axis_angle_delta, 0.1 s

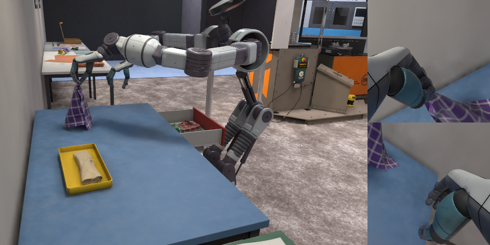R 721 -216 997, 15 0 -99, 99 0 15, 50, tips 21 23 153, 30 93 154, 6 94 154. L 970 113 1101, 28 0 -96, -96 -3 -28, 0, tips 18 -53 152, 28 -62 154, 6 -61 153. Base. Camera 1069 1715 1433, -36 -87 -33, -93 37 4

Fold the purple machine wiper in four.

right position: 0.0 0.0 -0.1; rotation: -0.47 0.88 -0.09 0.1; gripper: 5.0; thumb: 0.0 0.0 0.0; index: 0.0 0.0 0.0; middle: 0.0 0.0 0.0
left position: -0.9 -0.7 3.6; rotation: -0.08 -0.92 -0.38 3.3; thumb: 0.7 -2.7 -1.2; index: 0.1 1.9 -0.9; middle: 0.1 0.6 -0.3
base: 0.0 0.0 0.0
